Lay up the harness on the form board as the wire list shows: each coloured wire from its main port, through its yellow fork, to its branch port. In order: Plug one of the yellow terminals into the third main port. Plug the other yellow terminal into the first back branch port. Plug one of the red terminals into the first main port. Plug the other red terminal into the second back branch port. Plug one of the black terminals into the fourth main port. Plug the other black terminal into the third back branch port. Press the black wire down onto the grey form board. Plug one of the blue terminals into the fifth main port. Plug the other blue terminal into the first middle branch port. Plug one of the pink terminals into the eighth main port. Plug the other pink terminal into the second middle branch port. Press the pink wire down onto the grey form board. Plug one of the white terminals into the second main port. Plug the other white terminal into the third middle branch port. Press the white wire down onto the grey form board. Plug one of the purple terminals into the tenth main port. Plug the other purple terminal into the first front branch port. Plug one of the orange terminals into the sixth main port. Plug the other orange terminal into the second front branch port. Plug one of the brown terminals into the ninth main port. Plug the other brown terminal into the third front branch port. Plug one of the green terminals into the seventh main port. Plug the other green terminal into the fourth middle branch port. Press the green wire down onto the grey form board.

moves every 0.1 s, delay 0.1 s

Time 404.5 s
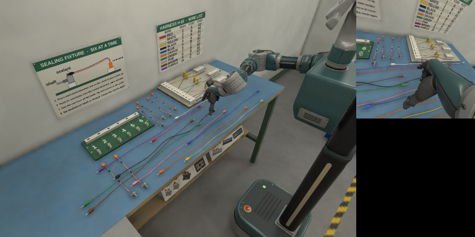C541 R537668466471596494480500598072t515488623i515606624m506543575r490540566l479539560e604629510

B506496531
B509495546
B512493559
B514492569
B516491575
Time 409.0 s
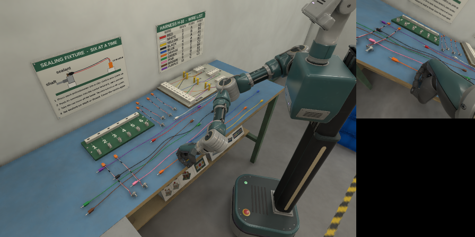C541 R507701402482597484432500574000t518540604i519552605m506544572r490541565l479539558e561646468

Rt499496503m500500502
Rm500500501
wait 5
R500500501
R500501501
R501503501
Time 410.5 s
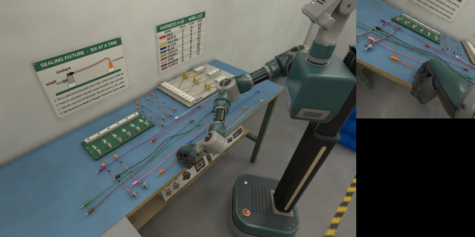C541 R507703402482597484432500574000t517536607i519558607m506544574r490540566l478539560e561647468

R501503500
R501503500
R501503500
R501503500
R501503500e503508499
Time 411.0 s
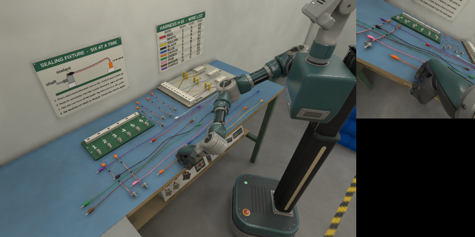C541 R507705402482597484432500574000t517536607i519558607m506544574r490540566l478539560e562648468

R501503500e505510499
R501504500e504508499
R501499500e499498500
hold
R500499501
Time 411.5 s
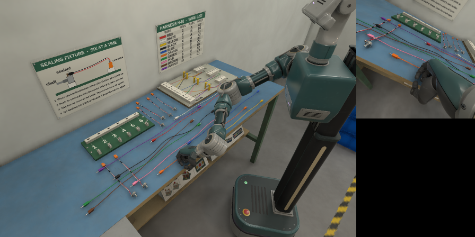C541 R507706402482597484432500574000t517536606i519558607m506544574r490540566l478539560e562650467

hold
hold
hold
R502499504498500502500t500496500i499503500
R503499508496500504500t500492501i499506500
R508500512494500506500t500493501i499505500
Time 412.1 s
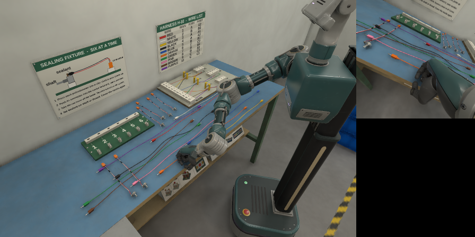C541 R507706403479596481432500574005t517533607i518561608m506544574r490540566l478539560e562651471

R512500513493500508500t500497500e506516528
R515499514492500508500e511522530
R514499513492500508500
R510500508494500505500
Rt500503499i500497500
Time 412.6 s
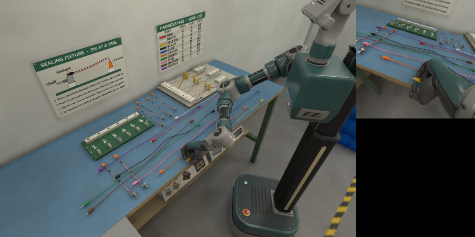C541 R513705409468590470432500574009t517530607i518564608m506544574r490540566l478539560e566658484

R501501499t500505499i501495500
R500501499t500505500
Ri501495500
Ri500495500
Rt500501500i500495500
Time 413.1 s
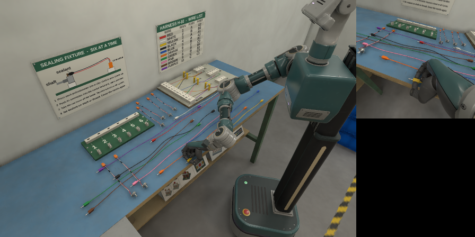C541 R513706409468590470432500573001t518535607i519558608m506544574r490540566l478539560e567659484

Rt500501498i500497498r500500499
Rt501511493i502489493m500500497r500500497l500500498
Rt503519488i504483487l501500497
Rt502516491i503485490m500500497r500500497
Rt502513493i503487492m500500497r500500497l501501497
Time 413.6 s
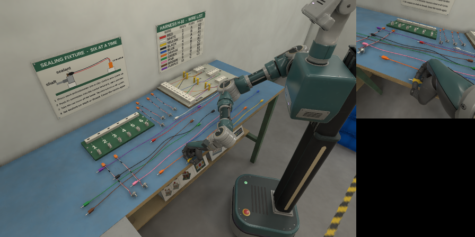C541 R513706409468590470432500573000t518535606i519556608m506544571r490540563l479539557e567659484

Rt501510495i502490494m500500497r500500497
Rm500500497r500500497l501500498
Rm500500497r500500497l500500498
hold
R501493500m500500497r500501497l500500498
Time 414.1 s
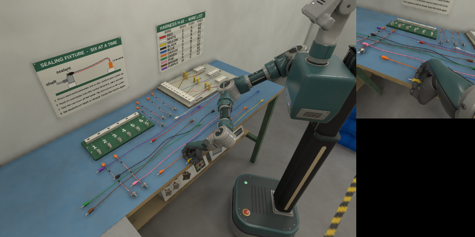C541 R513706409468590470432500573000t518535606i520556608m507544567r490540559l479540554e567659484

R501481500
R500470503501500500500m500500497l500501498
R499463508502499500500e490482509
R498460519504496499500m500501498r499501499e489477520
R496458535506493498500t501511494i501488493l500501499e491473534
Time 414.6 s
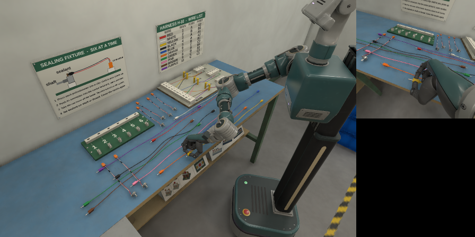C541 R512691412469591471431499572000t518535606i520556608m507544563r490541557l478541552e563652488

R495458547509491497500r499501499e495471545
R494457551510490497500t501514493i501487492r500502499e498468548
R495458551510490497500t502516491i500485490e502468547
R495460552510490497500t502518489i501483488r500501500e506468547
R494463553510489497500t503514492i502486490e511470547
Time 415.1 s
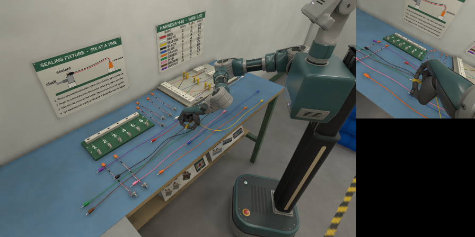C541 R510671438478596481419493559000t517535606i519556608m507545562r490543556l478542551e563637511

R493467556511489497500t503510495i502490493r500500499e516471548
R493473558511489496500e520472546
R493479560512488496500t502511494i501489492
R493486562512488496500t501514492i498487491r499500500
R493493563512488496500t502516491i499485490
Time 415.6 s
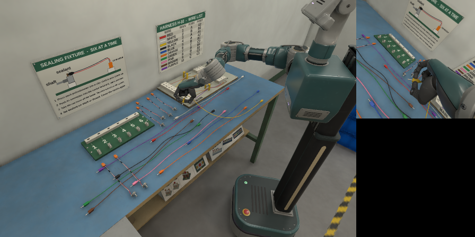C541 R507658469487599496408490539000t518535606i519556608m507545562r490543555l478542551e574624534

R493498564512488496500t502514492i502487491
R493501564512487497500t503516491i503485490e535490534
R492503564513487497500t503518489i504483488e533490529
R493504563513487497500t503521487i504481486e531493524
R493504563512488496500t503523485i505480484e530495521
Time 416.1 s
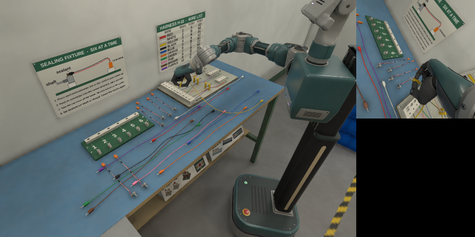C541 R504659502493599514402491516000t518535606i519556608m507545562r489543555l478542551e591620549

R493505564512488496500
R493504564512488496500
R493504564513487497500
R493503559512488497500
R495503552510490497500
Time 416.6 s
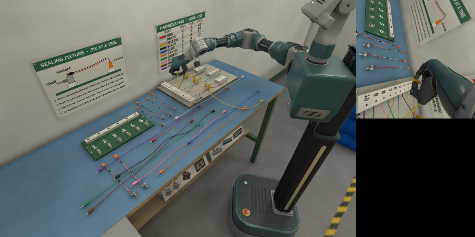C541 R501661535496594533400498493000t518535607i519556608m507545562r489543555l478542551e602618556

R496502536507493498500
R499500517504496500500
hold
Rt502519488i504482487
Rt501515491i503486490m500501499r500501499l500501499
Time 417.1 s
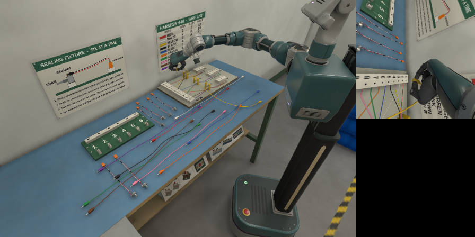C541 R500662545495592538401500486000t518535607i519556608m507545562r489543555l478542551e604618557

Rt501510494i502490493
hold
R501500498l501500501
hold
Ri502490494m500499501r500500501
R501499498
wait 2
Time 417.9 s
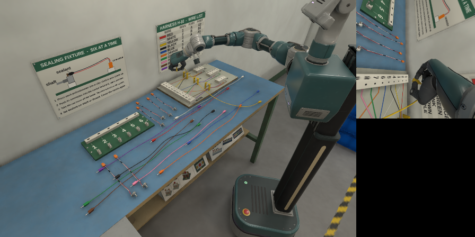C541 R500662545495592538401500486000t518535606i519556608m507545562r490544556l478542551e604618557

hold
R499505502507494504500e504500502
R497511505514489508500
R496515507518486511500t500512494i502489493
R496516507518485512500t500511495i502490494
R496516508518485511500
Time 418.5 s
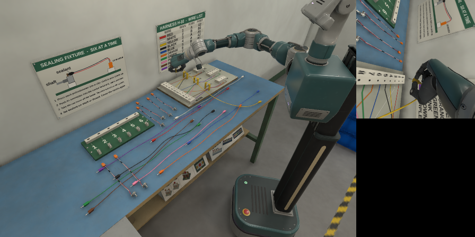C541 R498666548479582552404494471000t518535606i521555608m507545562r490544556l478542551e608621558

R497516507517485511500t501511494i499489493
R497515507517485512500
R497516507517485512500
R496516508518486511500i497490494
R496515507516487510500t502514493i496488493
